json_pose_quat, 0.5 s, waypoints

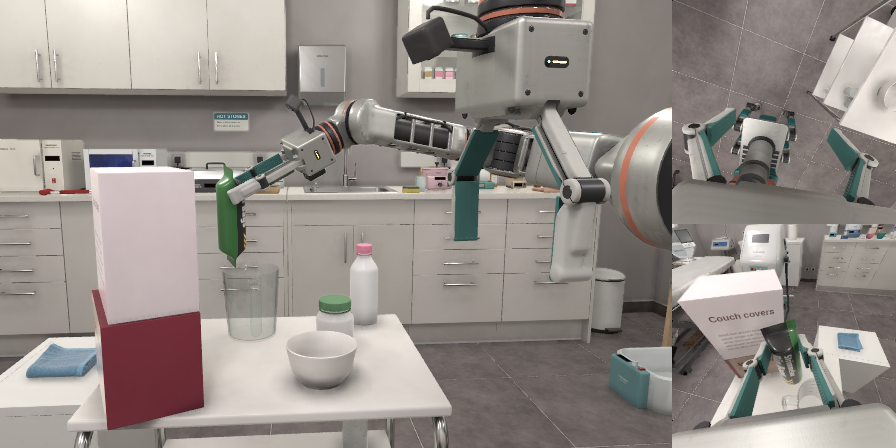R 701 -600 303, 88 10 -46, 19 -97 16, 46. L 491 -61 286, 0 0 -100, 0 -100 0, 144. Camera 718 307 376, -21 -97 -15, -98 21 0
{"right": {"position": [0.701, -0.600, 0.303], "rotation": [0.017, 0.846, 0.121, 0.519], "gripper": 0.046}, "left": {"position": [0.491, -0.061, 0.286], "rotation": [0.001, 1.000, 0.002, -0.001], "gripper": 0.144}}

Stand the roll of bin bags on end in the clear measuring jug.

{"right": {"position": [0.672, -0.686, 0.306], "rotation": [0.042, 0.855, -0.062, 0.514], "gripper": 0.040}}
